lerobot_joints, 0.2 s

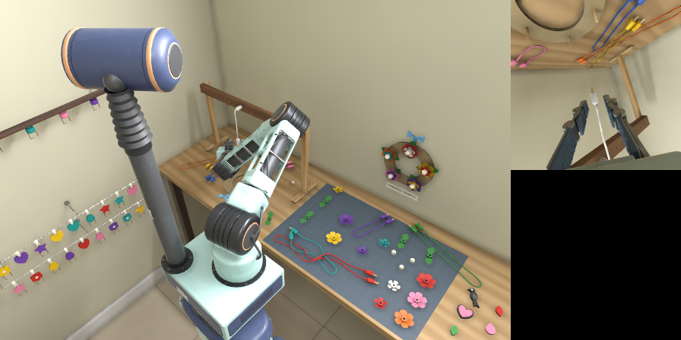R joints -13 70 49 116 9 -71 132, 473 505 197, 73 61 -30, -64 77 0, 36. Torso joints 407. Base. Camera -325 -507 1123, 51 57 -65, 71 -70 -7
{"j1.pos": -12.6, "j2.pos": 69.6, "j3.pos": 49.0, "j4.pos": 116.2, "j5.pos": 9.2, "j6.pos": -70.7, "j7.pos": 132.4, "grip.pos": 26, "t1.pos": 407.3, "forward.pos": 0.0, "left.pos": 0.0, "turn_left.pos": 0.0}

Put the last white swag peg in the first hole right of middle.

{"j1.pos": -12.6, "j2.pos": 69.7, "j3.pos": 49.0, "j4.pos": 115.8, "j5.pos": 9.1, "j6.pos": -70.2, "j7.pos": 132.4, "grip.pos": 26, "t1.pos": 407.3, "forward.pos": 0.1, "left.pos": 0.1, "turn_left.pos": 0.0}
